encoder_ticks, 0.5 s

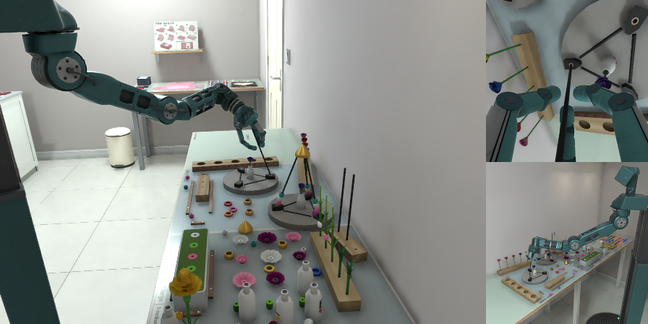R joints -14 56 44 -58 -85 -84, 719 20 164, 34 -23 -91, -17 94 -30, 19, tips 0 -18 152, 15 9 152, -15 9 153. Torso joints 675. Base. Camera -76 -1069 620, 52 78 -36, 83 -56 -3
1886,2680,2546,1387,1078,1087,19,0,-18,152,15,9,152,-15,9,153,675,0,0,2048

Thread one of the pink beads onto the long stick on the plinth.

1859,2677,2751,1376,945,932,29,0,-22,152,19,11,152,-19,11,153,675,0,0,2048
